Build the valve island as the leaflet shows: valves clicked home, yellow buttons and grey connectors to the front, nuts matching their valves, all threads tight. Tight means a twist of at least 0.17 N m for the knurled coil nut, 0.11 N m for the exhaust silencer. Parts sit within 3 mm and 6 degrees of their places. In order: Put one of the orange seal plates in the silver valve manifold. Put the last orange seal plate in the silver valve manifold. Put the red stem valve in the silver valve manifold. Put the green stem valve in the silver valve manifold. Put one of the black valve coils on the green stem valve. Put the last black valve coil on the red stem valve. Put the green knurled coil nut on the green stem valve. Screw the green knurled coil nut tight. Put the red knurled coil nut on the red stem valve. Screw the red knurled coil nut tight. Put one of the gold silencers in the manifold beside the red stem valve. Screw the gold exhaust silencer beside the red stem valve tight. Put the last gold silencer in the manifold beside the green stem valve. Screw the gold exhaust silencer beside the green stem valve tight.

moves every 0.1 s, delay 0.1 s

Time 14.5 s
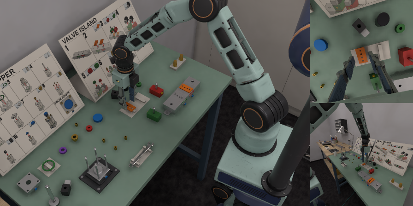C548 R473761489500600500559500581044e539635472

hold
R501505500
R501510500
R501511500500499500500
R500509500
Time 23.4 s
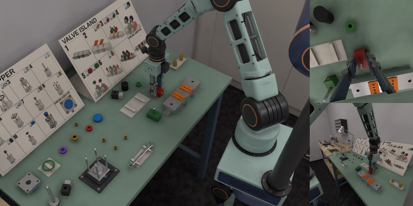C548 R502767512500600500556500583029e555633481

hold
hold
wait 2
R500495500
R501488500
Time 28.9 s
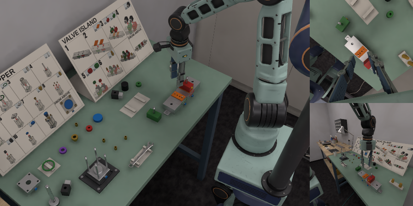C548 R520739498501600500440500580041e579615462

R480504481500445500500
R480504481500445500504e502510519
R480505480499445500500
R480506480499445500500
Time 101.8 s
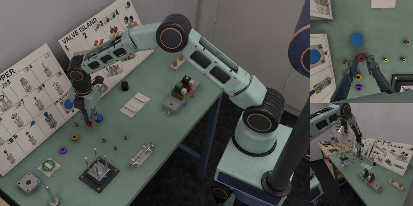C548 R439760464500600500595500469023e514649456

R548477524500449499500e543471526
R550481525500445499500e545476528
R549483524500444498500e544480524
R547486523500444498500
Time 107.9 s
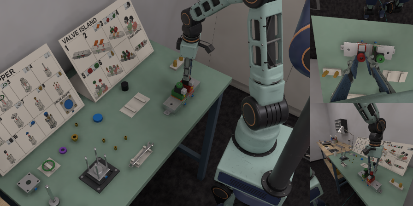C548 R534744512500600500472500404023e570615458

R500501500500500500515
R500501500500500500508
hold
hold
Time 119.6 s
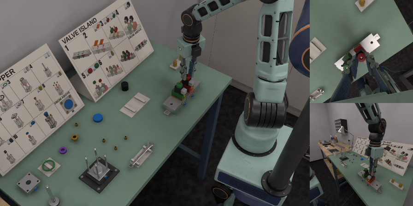C548 R534744512500600499595500531023e580617464

R500500500500556500500
R500500500500556499500
R500500500500556499500e491498495
R500500500501556500500
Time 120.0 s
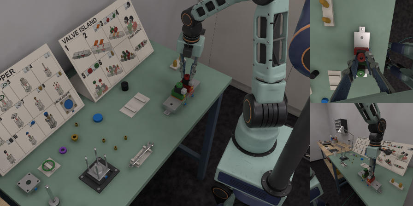C548 R534744512500600499591500458023e576616462

R500500500500556500500
R500500500500556500500
R501500500500555500500
R501500500500548500500e495500497
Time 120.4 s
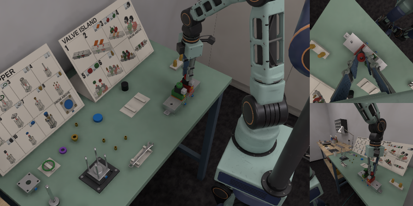C548 R534744512500600500518500402023e571615459

R501500500500537500500
R501500500500521500500
hold
hold
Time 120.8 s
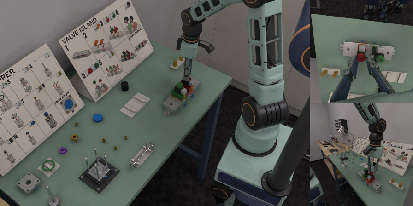C548 R534744512500600500473500404023e570615458

R500500500500500499514
R500500500500500499508
R500500500
hold
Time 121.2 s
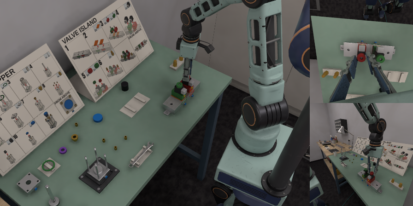C548 R534744512501600500472500404032e570615458

R500500500500497500500
R500499500500485500500
R500499500500470500500
R500499500500457500500
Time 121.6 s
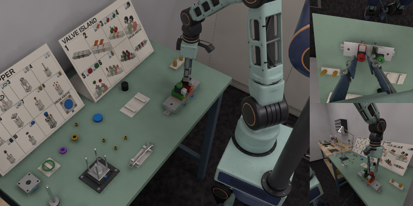C548 R534744512501600500482500402032e571615459

R500499500500448500500
R500499500500444500500e511501505
R500500499500444500500
R500500500500444500500
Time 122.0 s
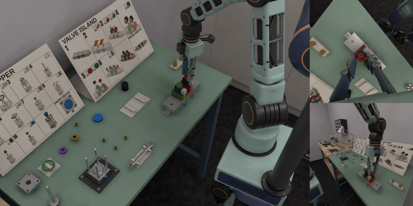C548 R534743512500600500562500421032e575615460

R500500500500444500500
R500500500499444500500e512503508
R500500500499444499500
R500500501500444500500
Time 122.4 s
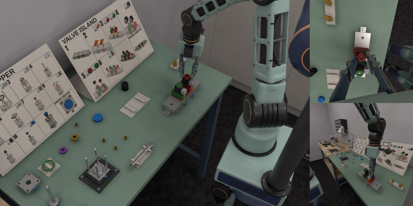C548 R534743512500600500600500495032e579616463

R500500500500444500500e513503508
R500500500500445500500
R500500500500444500500
R500500500500444500500e516506511
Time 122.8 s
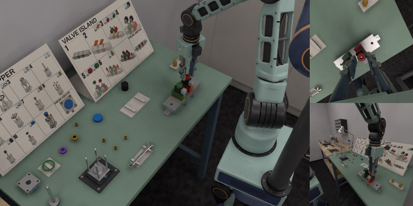C548 R534743512500600500570500571032e585618467

R500500500500444500500
R501500501500444500500
R500501500500444500500
R500500500500444500500e519512514
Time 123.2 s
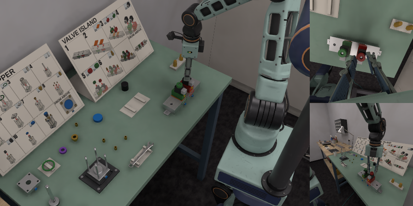C548 R534743512500600500503500600032e590620470

R500500500500444499500
R500500500500444500500
R499501500500445500500e520516516
R500501500500445500500
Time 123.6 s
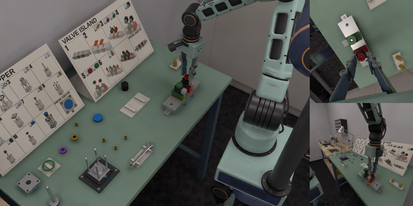C548 R534743512500600500426500568032e598625476

R500502500500446500500
R500502499500453500500
R500501500500462500487e513515512
R500501500500478500500
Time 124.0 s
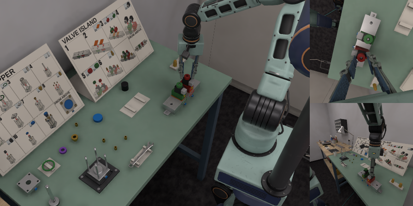C548 R534744512500600500400500495032e606633483

hold
hold
hold
hold
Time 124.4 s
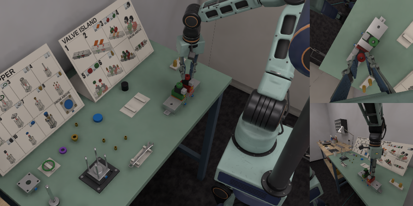C548 R534744512500600500403500476023e608635485

R500500500500503500493
R500500500500515500504
R500500500500530500500
R500500500500543500500
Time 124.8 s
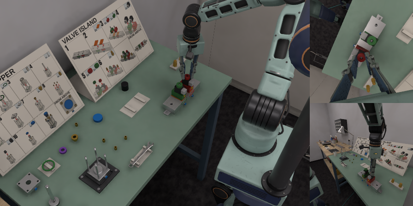C548 R534744512500600500400500492023e607634484

R500500500500552500500e484484486
R500500500500555500500
R500500500500556500500
R500500500500556499500
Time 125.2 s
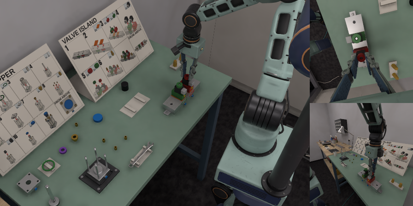C548 R534744512500600499424500565023e600627478

R500500500500556499500e481488487
R500500500500556500500
R500500500500556500500
R500500500500555500500
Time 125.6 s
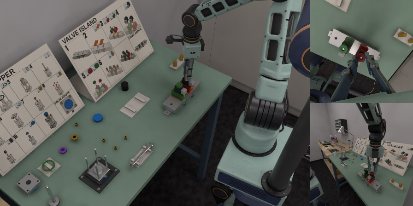C548 R534744512500600500498500600023e592621472

R500500500500556500500e485493490
R500500500500556499500
R500500500500556500500
R500500500500556500500
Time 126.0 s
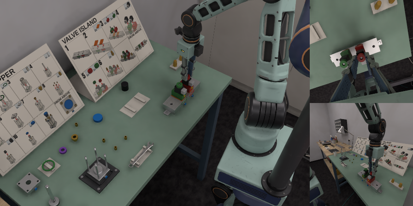C548 R534744512500600500574500567023e584618467

R500500500500556500500e489497493
R500500500500556500500
R500500500500556500500
R500500500500556500500
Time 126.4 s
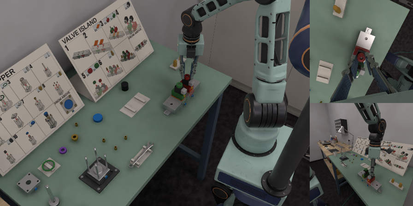C548 R534744512500600500599500489023e579616464

R500500500500556500500
R500500500500556500500e492498495
R500500500500556500500
R500500500500556500500
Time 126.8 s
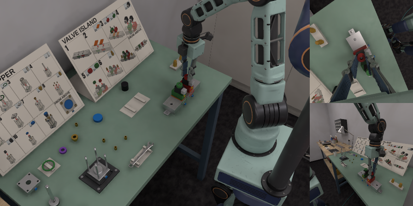C548 R534744512500600500556500417023e574615461

R500500500500554500500
R500500500500547500500
R500500500500537500500e497500498
R500500500500522500500
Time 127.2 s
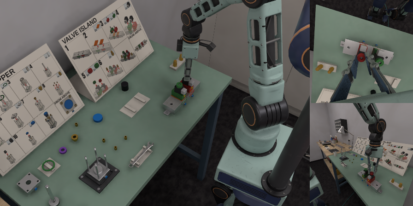C548 R534744512500600500484500401023e570615458

hold
hold
hold
R500500500500500500514
R500500500500500500508
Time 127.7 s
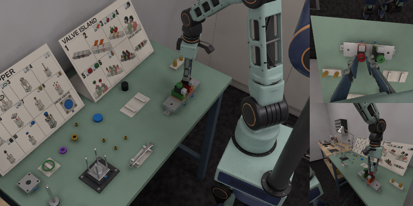C548 R534744512500600500472500404023e570615458

hold
hold
R500499500500492500500
R500499500500478500500
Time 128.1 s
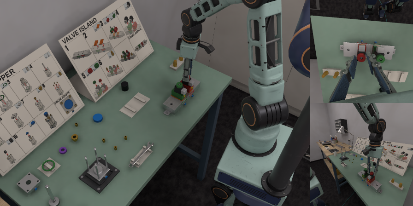C548 R534744512500600500474500404032e570615458

R500499500500464499500
R500499500500453499500
R500499500500447500500
R501500500500445500500e511501506
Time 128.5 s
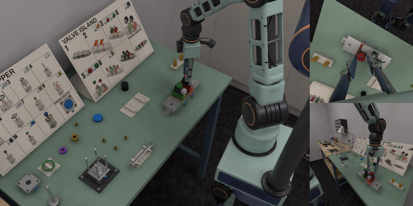C548 R534744512501600500522500402032e572615459

R501500500500444500500
R500500500499445500500
R499500500499445500500
R500500500500445500500e511502507
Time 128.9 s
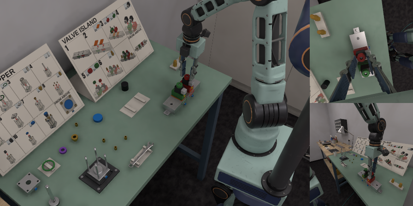C548 R534744512500600500587500451032e576616461

R501500500500445500500
R500500500500445500500
R499500500500445500500e513504508
R500500500500445500500
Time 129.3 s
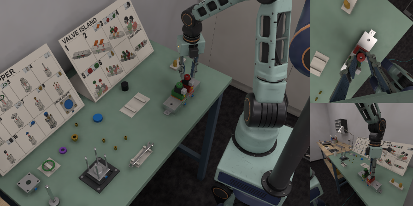C548 R534744512500600500595500531032e580616464

R501500500500445500500
R500500500500445500500e514506510
R500501500500445500500
R500500501500446500500
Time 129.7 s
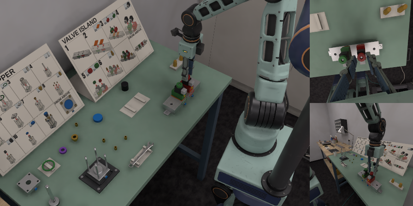C548 R534744512500600500530500595032e588619469

R500500500500445500500e517509513
R500500500500445500500
R501501500500445500500e519513514
R500501500500446500500
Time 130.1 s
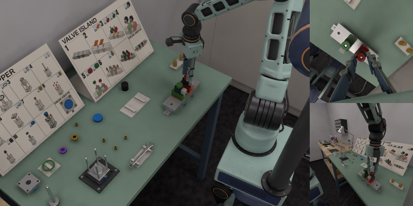C548 R534744512500600500449500586032e596624475

R500502500500450500500
R500502500500458500500e515513513
R500501500500471500484
R500500500500487500500
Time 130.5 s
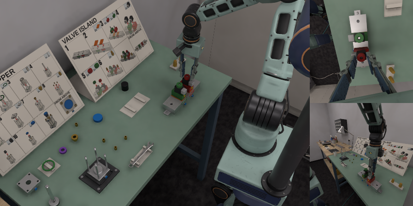C548 R534744512500600499406500534032e602629480

hold
hold
hold
hold
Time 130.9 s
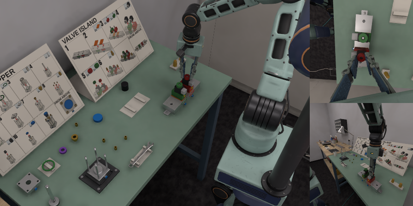C548 R534744512500600499404500528023e602629480

R500500500500508500500
R500500500500523500490
R500501499500538500500
R500501499500548500500e484488488
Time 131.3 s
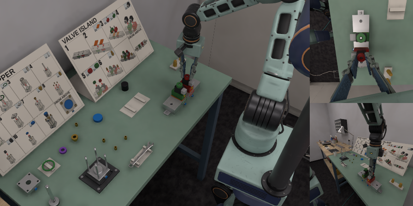C548 R534744512500600499410500543023e601628479

R500501500500554499500
R500501500500555499500
R500501500500556500500e481489487
R500500500500557500500
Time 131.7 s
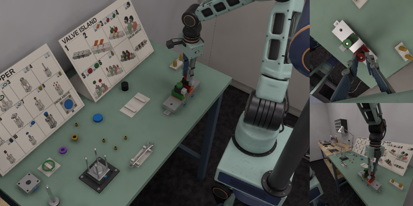C548 R534744512500600500465500594023e593622473

R500500500500557500500
R500500500500556499500e485494491
R500500500500556499500
R500500500500556500500
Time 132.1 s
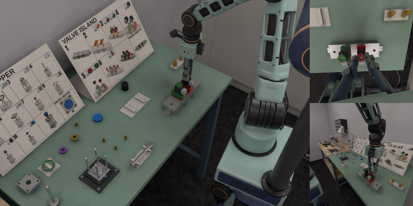C548 R534744512500600500549500587023e586619468

R500500500500556500500
R500500500500556500500
R500500500500556500500e490497493
R500500500501556500500
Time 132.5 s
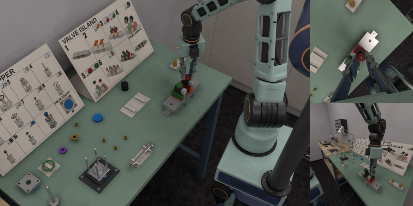C548 R534744512500600499598500521023e579617464

R500500500501556500500
R500500500500556500500
R500500500500555500500e493499496
R500501500500554500500
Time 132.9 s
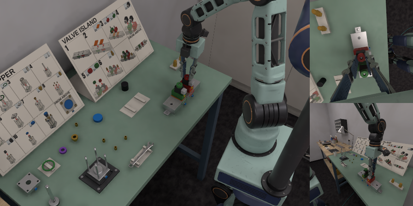C548 R534744512500600500580500440023e575616461

R500500500500546500500
R500500500500534500500
R500500500500525500500
R500500500500522500500
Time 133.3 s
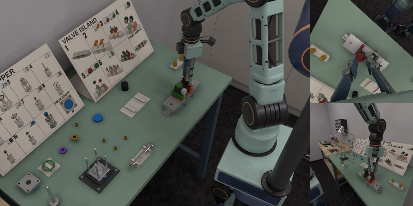C548 R534744512500600500525500403023e572615460

R500500500500521500500
R500500500500520500500
R500500500500515500500
R500500500500508500500
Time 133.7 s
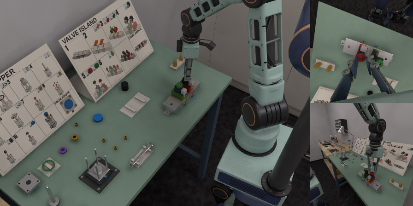C548 R534744512500600500494500400023e570615459

hold
hold
R500500500500501500515
R500500500500501500509
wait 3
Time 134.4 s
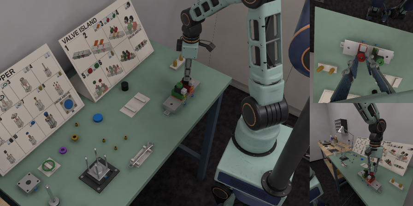C548 R534744512500600500488500401023e570615458

hold
hold
hold
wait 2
R500494500500499500500
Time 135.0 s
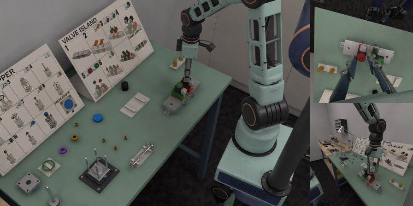C548 R534744512500600500487500401032e570615458

R500488501500496500500
R500486508500482500500
R500488516500466500500
R500494522500456500500e508506516
